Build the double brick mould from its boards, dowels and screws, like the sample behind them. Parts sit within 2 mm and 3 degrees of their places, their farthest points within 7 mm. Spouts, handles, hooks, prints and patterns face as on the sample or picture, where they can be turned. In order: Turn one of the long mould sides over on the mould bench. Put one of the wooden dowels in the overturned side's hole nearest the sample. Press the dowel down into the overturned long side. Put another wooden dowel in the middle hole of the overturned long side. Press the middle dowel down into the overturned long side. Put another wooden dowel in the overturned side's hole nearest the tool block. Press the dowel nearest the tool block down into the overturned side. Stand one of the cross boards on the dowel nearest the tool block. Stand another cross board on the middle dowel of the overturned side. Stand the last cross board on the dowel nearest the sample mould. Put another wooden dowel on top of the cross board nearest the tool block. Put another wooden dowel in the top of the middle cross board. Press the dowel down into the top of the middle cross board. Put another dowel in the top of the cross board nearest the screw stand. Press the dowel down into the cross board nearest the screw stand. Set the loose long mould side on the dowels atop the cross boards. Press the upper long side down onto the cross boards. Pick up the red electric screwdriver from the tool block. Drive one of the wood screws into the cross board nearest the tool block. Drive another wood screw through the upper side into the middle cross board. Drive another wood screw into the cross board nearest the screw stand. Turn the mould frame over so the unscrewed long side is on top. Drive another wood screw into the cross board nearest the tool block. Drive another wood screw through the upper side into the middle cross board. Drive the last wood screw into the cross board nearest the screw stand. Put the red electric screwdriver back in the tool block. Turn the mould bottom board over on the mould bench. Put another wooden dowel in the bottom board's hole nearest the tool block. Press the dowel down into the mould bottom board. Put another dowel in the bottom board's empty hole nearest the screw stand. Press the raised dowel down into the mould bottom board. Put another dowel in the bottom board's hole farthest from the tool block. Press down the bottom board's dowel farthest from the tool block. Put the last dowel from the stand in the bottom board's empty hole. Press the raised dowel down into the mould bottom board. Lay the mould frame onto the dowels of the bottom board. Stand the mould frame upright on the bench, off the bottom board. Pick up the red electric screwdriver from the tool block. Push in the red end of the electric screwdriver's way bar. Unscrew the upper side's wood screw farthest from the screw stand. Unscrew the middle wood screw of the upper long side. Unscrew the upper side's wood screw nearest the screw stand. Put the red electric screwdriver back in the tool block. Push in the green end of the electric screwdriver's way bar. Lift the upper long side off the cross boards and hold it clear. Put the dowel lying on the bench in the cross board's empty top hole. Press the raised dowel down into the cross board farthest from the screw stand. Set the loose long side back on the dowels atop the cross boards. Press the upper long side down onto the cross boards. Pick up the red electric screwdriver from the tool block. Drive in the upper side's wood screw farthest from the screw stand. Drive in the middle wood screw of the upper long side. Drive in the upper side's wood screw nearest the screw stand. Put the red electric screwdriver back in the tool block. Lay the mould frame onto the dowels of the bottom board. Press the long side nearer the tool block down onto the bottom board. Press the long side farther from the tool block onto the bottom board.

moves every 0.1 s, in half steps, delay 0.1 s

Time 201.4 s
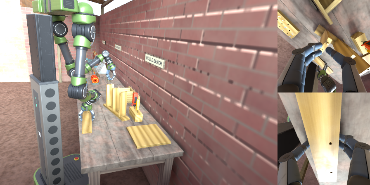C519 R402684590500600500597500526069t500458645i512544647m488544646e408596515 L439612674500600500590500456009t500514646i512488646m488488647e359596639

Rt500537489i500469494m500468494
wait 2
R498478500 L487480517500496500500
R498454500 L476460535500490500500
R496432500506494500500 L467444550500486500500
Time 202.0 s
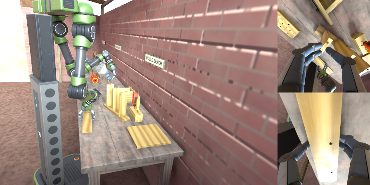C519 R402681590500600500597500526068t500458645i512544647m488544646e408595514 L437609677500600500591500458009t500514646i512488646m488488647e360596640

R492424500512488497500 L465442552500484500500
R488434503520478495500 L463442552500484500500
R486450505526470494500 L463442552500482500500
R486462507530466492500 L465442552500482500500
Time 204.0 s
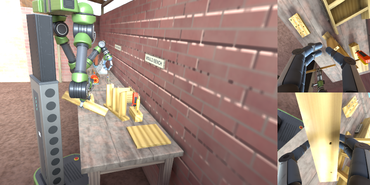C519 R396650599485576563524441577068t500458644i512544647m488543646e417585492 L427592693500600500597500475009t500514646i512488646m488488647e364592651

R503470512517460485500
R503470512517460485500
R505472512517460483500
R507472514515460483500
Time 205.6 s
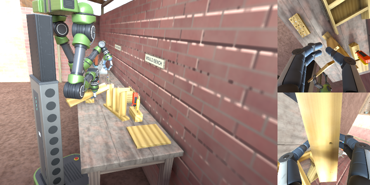C519 R403631610455573551432435532068t500458644i512544647m488543646e408590501 L427592693500600500597500475009t500514646i512488646m488488647e364592651

R519472517503460476500
R521472517502460474500
R523470519500462474500
R525470519500462474500
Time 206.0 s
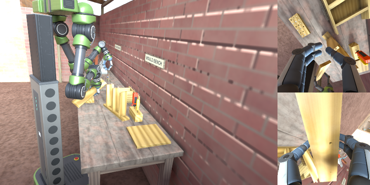C519 R406627612454578543418444515068t500458644i512544647m488543646e408592506 L427592693500600500597500475009t500514646i512488646m488488647e364592651

R525470519498462474500
R525470519498462472500
R527472518496462472500
R527472518496462472500
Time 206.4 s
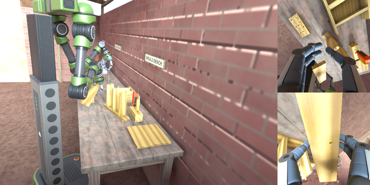C519 R412622616460587530408460493068t500458644i512544647m488543646e409596517 L427592693500600500597500475009t500514646i512488646m488488647e364592651

R527474518494464474500
R519480513497476480500
hold
hold
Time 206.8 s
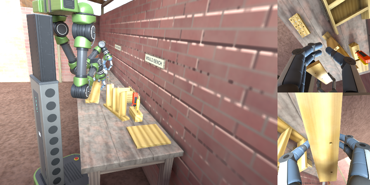C519 R416619618467592522407472478068t500458644i512544647m488543646e410598524 L427592694500600500597500475009t500514646i512488646m488488647e364592651

hold
R500496496500500500500
hold
L500498496
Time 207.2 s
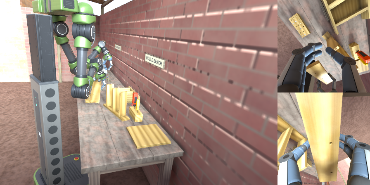C519 R416619618467592522407472478068t500458644i512544647m488543646e410598524 L427592693500600500597500475009t500514646i512488646m488488647e364592651

hold
hold
hold
R508488506497488490500
R521480513495476480500
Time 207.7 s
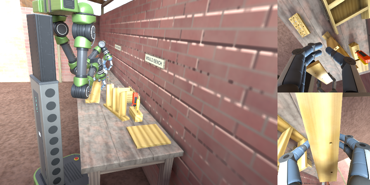C519 R416619618467592521407472478068t500458644i512544647m488543646e410598524 L427592693500600500597500475009t500514646i512488646m488488647e364592651

R531474520492466472500
R535472522490464471500
R535472522488466469500
R537472520488468469500
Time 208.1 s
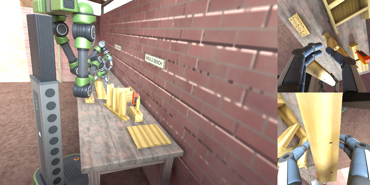C519 R422615622479597512409485461068t500458644i512544647m488544646e411599531 L427592693500600500597500475009t500514646i512488646m488488647e364592651

R539474520486468469500
R537474520486470469500
R527480512491480479500
R512488505495490488500
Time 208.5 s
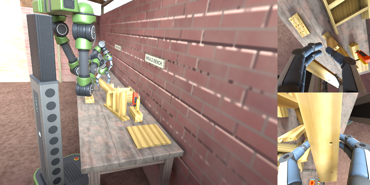C519 R429611625496600501416497445068t500458644i512544647m488544646e412600540 L427592693500600500597500475009t500514646i512488646m488488647e364592651

hold
hold
hold
hold
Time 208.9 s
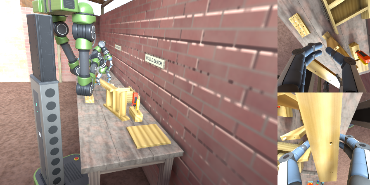C519 R430611626499600500418499443068t500459644i512544647m488544646e412600542 L427592693500600500597500475009t500514646i512488646m488488647e364592651

R523498515
R550500533
R577502554
R590502563
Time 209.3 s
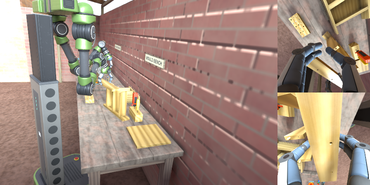C519 R435611629499600500418499443068t500459644i512544647m488544646e412600545 L427592693500600500597500475009t500514646i512488646m488488647e364592651

R594502567502498500500
R590502561
R573512550
R554524535502500500500
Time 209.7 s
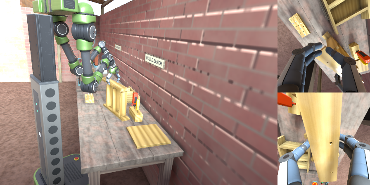C519 R451612641499600500418499442068t500459644i512544647m488544646e416598557 L427592693500600500597500475009t500514646i512488646m488488647e364592651

R529532518
R512534507
R502524500
R500516498
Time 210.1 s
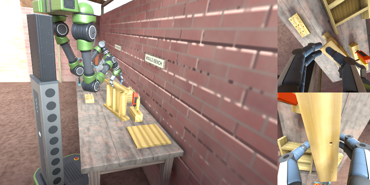C519 R457618645498600500418499442068t500459644i512544647m488544646e418598560 L427592693500600500597500475009t500514646i512488646m488488647e364592651

R502508494
R502506492
R500508494
R498510498
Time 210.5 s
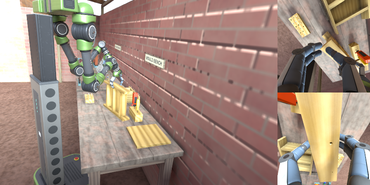C519 R457620644499600501418499442068t500459644i512544647m488544646e417598558 L427592693500600500597500475009t500514646i512488646m488488647e364592651

R498514498
R498516498
R500516498
R500512498
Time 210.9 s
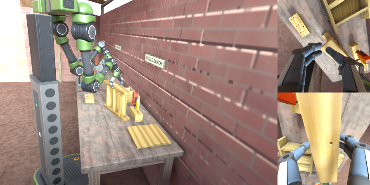C519 R457621644499600501418500443068t500459644i512544646m488544646e417598558 L427592693500600500597500475009t500514646i512488646m488488647e364592651

R498500498
R498490498
R498488498
hold
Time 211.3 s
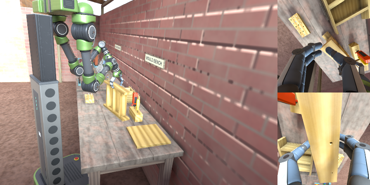C519 R457621644498600500418499443068t500459644i512544647m488544646e417598558 L427592693500600500597500475009t500514646i512488646m488488647e364592651

hold
hold
hold
hold
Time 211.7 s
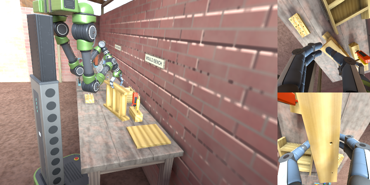C519 R457621644498600500418499442068t500459644i512544647m488544646e417598558 L427592693500600500597500475009t500514646i512488646m488488647e364592651

R498496498t500536490i500469493m500468493
hold
hold
hold
R498496498
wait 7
Rt500534492i500470494m500469494
R498498498t500517498i500485499m500485499
Rt500499500i500501500m500500501
Rt500499500i500502500m500502500
Rt500498500i500503500m500503500
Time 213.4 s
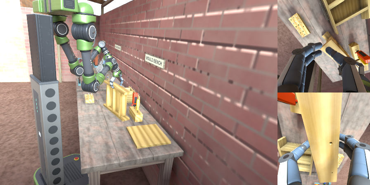C519 R457621644499600501418499443071t500457645i512545647m488545647e417598558 L427592693500600500597500475009t500514646i512488646m488488647e364592651

Rt500498500i500504500m500504500
Rt500490500i500508500m500508500
Rt500488500
Rt500492501i500504500m500504500
hold
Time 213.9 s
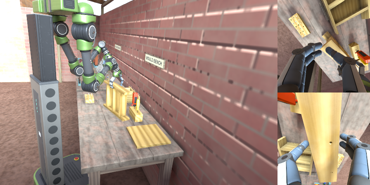C519 R457621644499600500418499442086t500448645i512552647m488552647e417598558 L427592693500600500597500475009t500514646i512488646m488488647e364592651

hold
Rt500501500
hold
R500488498
R500472498
R500454498
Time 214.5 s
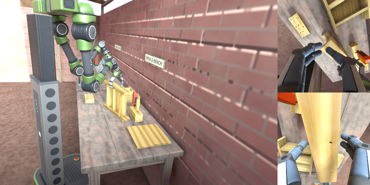C519 R457620644499600500418499442090t500446645i512553647m488553647e417598558 L427592693500600500597500475009t500514646i512488646m488488647e364592651

R498444498
R498452498
R498470498
hold
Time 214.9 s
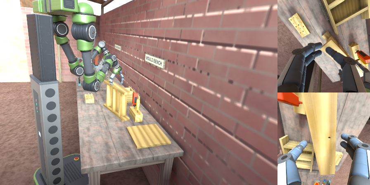C519 R457612644499600501418499442090t500446645i512553647m488553647e418597562 L427592693500600500597500475009t500514646i512488646m488488647e364592651

hold
R500498498
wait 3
R500498496
hold
hold
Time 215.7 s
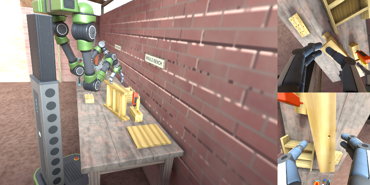C519 R457611644499600500418499442090t500446645i512553647m488553647e419597562 L427592693500600500597500475009t500514646i512488646m488488647e364592651

hold
R502498494500502500500t500501500 L502502494500502500500t500501500i500499500m500499500
R515496479500512500500t500509500i500491500m500491500 L514516473500508500500t500504500i500496500m500496500
R528494460500522500500t500512500i500488500m500489500 L527534450500514500500
R539492448500530500500t500512500i500489500m500489500 L538546432500518500500
